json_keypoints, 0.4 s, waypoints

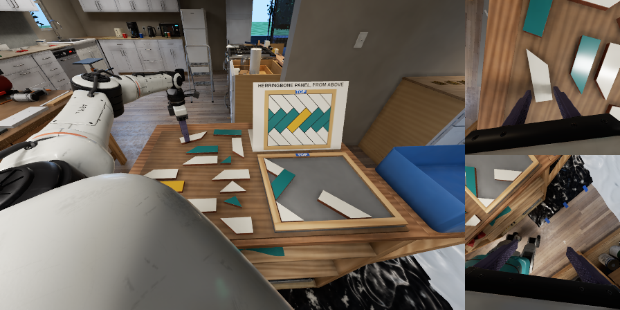R 299 -222 308, 0 0 -100, 0 -100 0, 128. L 412 687 42, 0 0 -100, -34 -94 0, 58. Base. Head 46 42. Camera 128 60 494, 52 53 -67, 72 -70 0
{"right": {"points": [299.0, -222.5, 428.1, 299.1, -148.4, 308.2, 299.1, -296.4, 308.0]}, "left": {"points": [412.0, 687.4, 162.0, 398.8, 650.1, 42.1, 425.3, 723.8, 41.8]}, "base": [0.0, 0.0, 0.000], "head": [0.800, 0.733]}

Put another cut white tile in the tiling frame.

{"left": {"points": [412.8, 686.2, 149.7, 399.6, 649.3, 29.7, 426.0, 723.0, 29.7]}}
